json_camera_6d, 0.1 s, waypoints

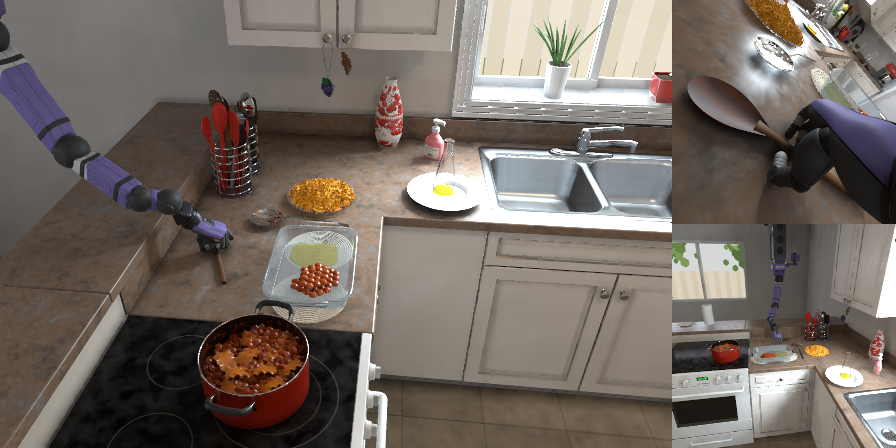R -371 80 1756, 0 83 56, 96 -15 23, 9, tips 18 28 104, 18 67 105, 7 36 87, -8 32 78, -18 32 70. Base. Camera 1032, 0 -83 -55
{"arm": {"position": [-0.371, 0.080, 1.756], "rotation": [-0.279, -0.536, 0.797, 0.960, -0.155, 0.232], "gripper": 0.009, "thumb": [0.018, 0.028, 0.104], "index": [0.018, 0.067, 0.105], "middle": [0.007, 0.036, 0.087], "ring": [-0.008, 0.032, 0.078], "little": [-0.018, 0.032, 0.070]}, "base": [0.000, 0.000, 0.000]}

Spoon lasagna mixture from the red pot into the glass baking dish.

{"arm": {"position": [-0.371, 0.081, 1.756], "rotation": [-0.270, -0.538, 0.799, 0.963, -0.149, 0.225], "gripper": 0.003, "thumb": [0.018, 0.032, 0.104], "index": [0.019, 0.062, 0.104], "middle": [0.006, 0.035, 0.085], "ring": [-0.008, 0.032, 0.078], "little": [-0.017, 0.032, 0.070]}, "base": [0.000, 0.000, 0.000]}
